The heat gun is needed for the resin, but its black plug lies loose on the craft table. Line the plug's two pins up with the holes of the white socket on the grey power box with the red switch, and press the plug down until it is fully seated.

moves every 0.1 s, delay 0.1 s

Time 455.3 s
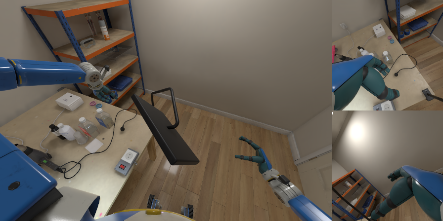C548 R592644317418509556556499583096t515488623i521606624m504606625e618598202 L418623385548587514586458471058t515489625i521416626m504417625e386534301

B500532459
B499526466
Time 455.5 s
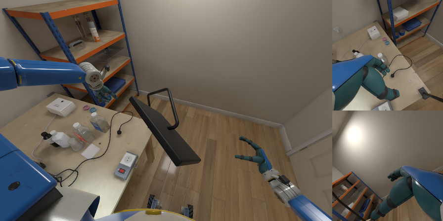C548 R592644317418509556556499583096t515488623i521606624m504606625e618598202 L418623385548587514586458471058t515489625i521416626m504417625e386534301

B500520473
B499515479
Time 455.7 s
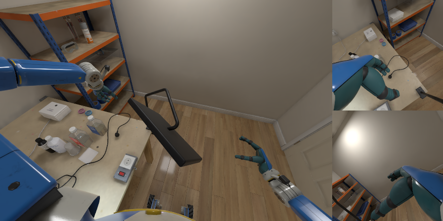C548 R592644317418509556556499583096t515488623i521606624m504606625e618598202 L418623385548587514586458471058t515489625i521416626m504417625e386534301

B500510487
hold
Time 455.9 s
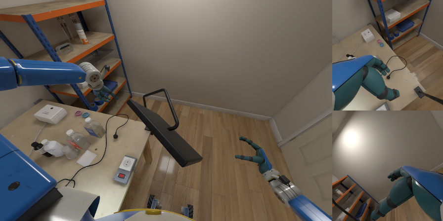C548 R592644317418509556556499583096t515488623i521606624m504606625e618598202 L418623385548587514586458471058t515489625i521416626m504417625e386534301

hold
hold
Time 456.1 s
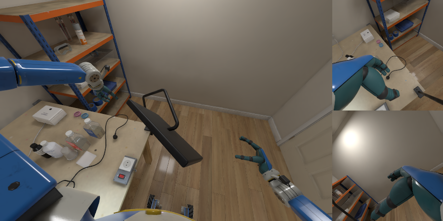C548 R592644317418509556556499583096t515488623i521606624m504606625e618598202 L418623385548587514586458471058t515489625i521416626m504417625e386534301

hold
hold
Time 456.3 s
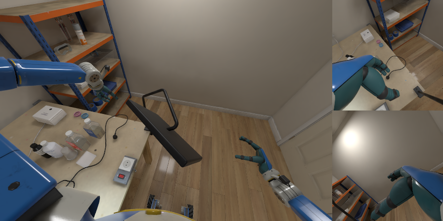C548 R591645317418509556556499583096t515488623i521606624m504606625e616598202 L417622385547587514586458471058t515489625i521416626m504417625e385534301

hold
hold
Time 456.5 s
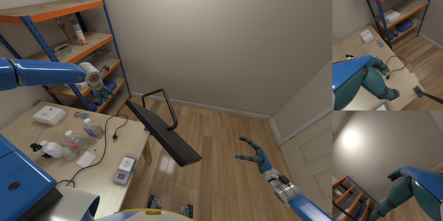C548 R591645317418509556556499583096t515488623i521606624m504606625e616598202 L417622385547587514586458471058t515489625i521416626m504417625e384534301

R499500499 L499500499
R500504499e500506501 L500504499e501506501
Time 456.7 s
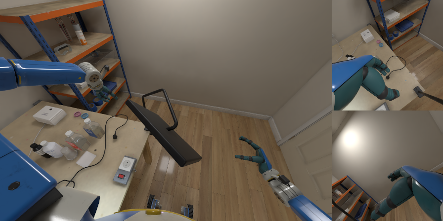C548 R591645317418509556556499583096t515488623i521606624m504606625e616598202 L417622385547587514586458471058t515489625i521416626m504417625e385534301

R500510499e500512501 L501510499e501512501
R500516499e501518500 L501516499e501519501
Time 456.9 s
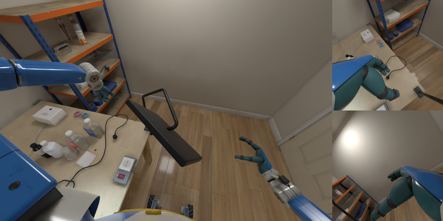C548 R591645317418509556556499583096t515488623i521606624m504606625e616598202 L417623385547587514586458471058t515489625i521416626m504417625e385534301

R500521499e500522501 L501520499e500523501
R500526499e499525502 L500526499e501525502
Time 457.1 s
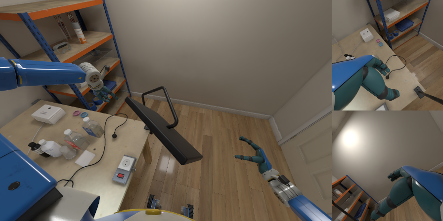C548 R591645317418509556556499583096t515488623i521606624m504606625e616598202 L417623385547587514586458471058t515489625i521416626m504417625e385534301

R500527499e498526503 L500527499e501525502
R500525499e499525502 L500525499e501524502
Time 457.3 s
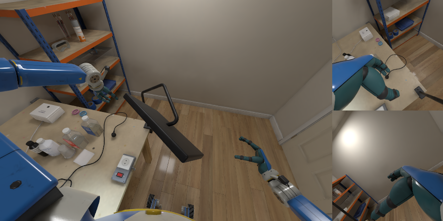C548 R591646317418509556556499583096t515488623i521606624m504606625e616599202 L417624385547587514586458471058t515489625i521416626m504417625e385535302

R500522499e500523501 L500521499e500523501
R500520499e501522501 L500519498e500522500
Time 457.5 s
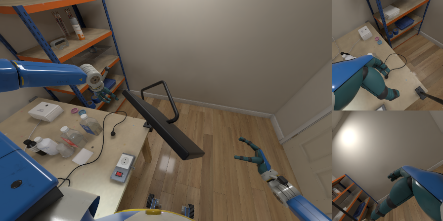C548 R591646317418509556556499583096t515488623i521606624m504606625e616599202 L417624385547587514586458471058t515489625i521416626m504417625e385535302

R500520499e501522501 L500520498e500522500
R500522499e500523501 L500522498e501523501
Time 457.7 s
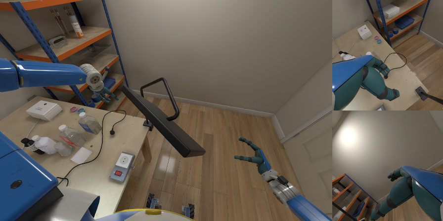C548 R591646317418509556556499583096t515488623i521606624m504606625e616599203 L417624385547587514586458471058t515489625i521416626m504417625e385535302

R500521499e500523500 L500521499e501523501
R500522499e500524500 L500521500e501524501
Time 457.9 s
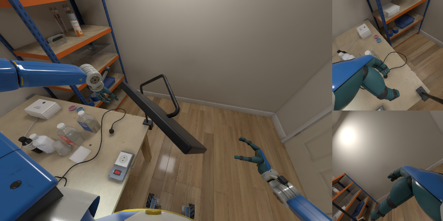C548 R591646317418509556556499583096t515488623i521606624m504606625e616599203 L417624385547587514586458471058t515489625i521416626m504417625e385535302

R500522499e500524500 L500522499e500525500
R500523499e500524501 L500522499e500524501
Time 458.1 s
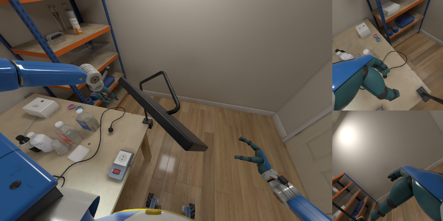C548 R591646317418509556556499583096t515488623i521606624m504606625e616599202 L417624385547587514586458471058t515489625i521416626m504417625e385535302

R499522499e500523501 L500522499e501523501
R499521499e500523501 L500521499e501523501
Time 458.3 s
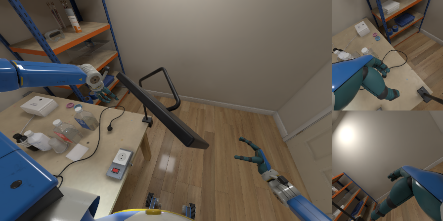C548 R591646317418509556556499583096t515488623i521606624m504606625e616599203 L417624385547587514586458471058t515489625i521416626m504417625e385535302

R500520499e500522500 L500520499e500523500
R500520499e500522500 L500520499e500522500
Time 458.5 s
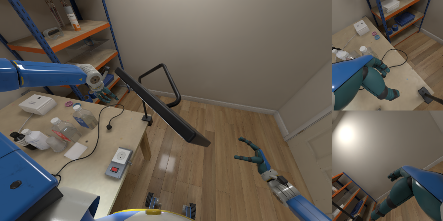C548 R591646317418509556556499583096t515488623i521606624m504606625e616599203 L417624385547587514586458471058t515489625i521416626m504417625e385535302

R500522499e500523501 L500521498e501523501
R500522499e500523501 L500522499e501523501
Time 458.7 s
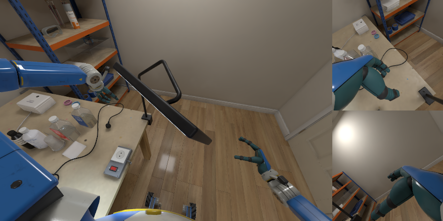C548 R591646317418509556556499583096t515488623i521606624m504606625e616599203 L417624385547587514586458471058t515489625i521416626m504417625e385535302

R500520499e500522501 L500520499e500522500
R500517499e501520499 L500517499e500521500
